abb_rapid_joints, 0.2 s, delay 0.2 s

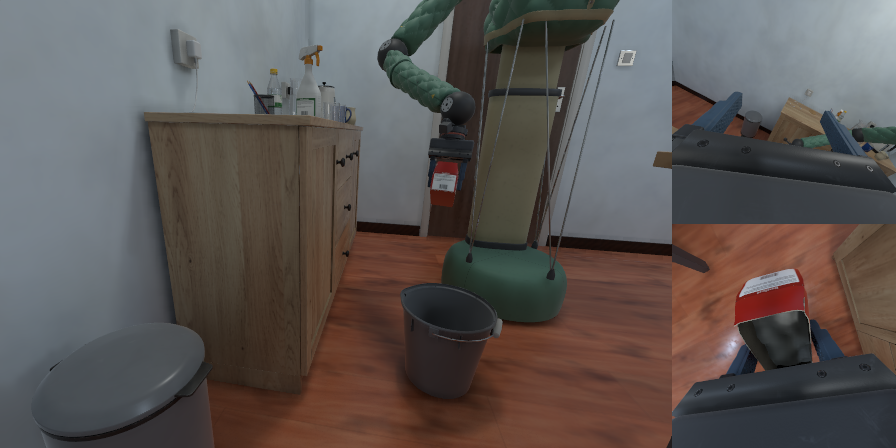R joints 7 44 -40 87 27 -57 46, 620 -428 634, 25 -9 -96, -21 -98 3, 65. L joints 47 46 -42 110 -61 38 -37, 777 93 1356, 23 -97 -7, -95 -24 18, 110. Torso joints 904. Camera 1500 -587 767, -94 -15 -29, -17 99 3
T_ROB_R: MoveAbsJ [7.4,43.9,-40.3,87.4,27.4,-57.5,46.4], vmax, fine, tool0;
T_ROB_R: g_MoveTo 65.2;
T_ROB_L: MoveAbsJ [47.0,46.5,-41.8,110.4,-61.3,38.2,-37.4], vmax, fine, tool0;
T_ROB_L: g_MoveTo 110.0;
Set_torso [904.2];

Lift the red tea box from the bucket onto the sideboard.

T_ROB_R: MoveAbsJ [2.4,53.4,-37.6,100.0,16.5,-56.4,51.7], vmax, fine, tool0;
T_ROB_R: g_MoveTo 63.0;
T_ROB_L: MoveAbsJ [47.0,46.5,-41.9,110.4,-61.3,38.3,-37.5], vmax, fine, tool0;
